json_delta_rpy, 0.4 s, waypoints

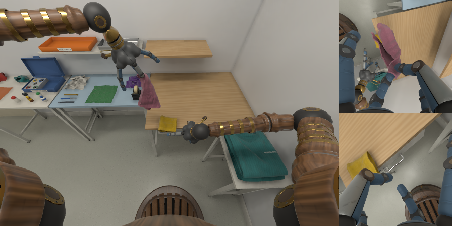R 534 -133 889, 46 5 -89, -88 -9 -47, 22, tips 0 -23 177, 143 0 160, 0 19 175, -141 0 162. L 676 151 1262, 23 -30 -93, 82 58 1, 0, tips 0 11 176, 116 0 177, 1 -9 175, -115 0 177. Base. Head 0 52. Camera 112 0 1658, 61 0 -79, 0 -100 0

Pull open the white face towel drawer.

{"right": {"position": {"x": 6.5, "y": 6.2, "z": -51.5}, "rotation": {"roll": 0.5, "pitch": -5.4, "yaw": -1.4}, "grip": 0.13, "thumb": {"thumb_x": 0.0, "thumb_y": 0.0, "thumb_z": 1.2}, "index": {"index_x": 1.9, "index_y": 0.0, "index_z": -1.7}, "middle": {"middle_x": 0.0, "middle_y": 0.9, "middle_z": 1.7}, "ring": {"ring_x": -3.1, "ring_y": 0.0, "ring_z": -3.1}}, "left": {"position": {"x": 21.1, "y": 17.5, "z": 0.7}, "rotation": {"roll": -0.1, "pitch": 0.0, "yaw": 10.3}, "thumb": {"thumb_x": 0.0, "thumb_y": -20.5, "thumb_z": -15.1}, "index": {"index_x": -0.1, "index_y": 0.0, "index_z": 0.1}, "middle": {"middle_x": -0.9, "middle_y": 29.6, "middle_z": -23.0}, "ring": {"ring_x": -0.1, "ring_y": 0.0, "ring_z": -0.1}}, "head": {"pan": 0.1, "tilt": 0.0}}
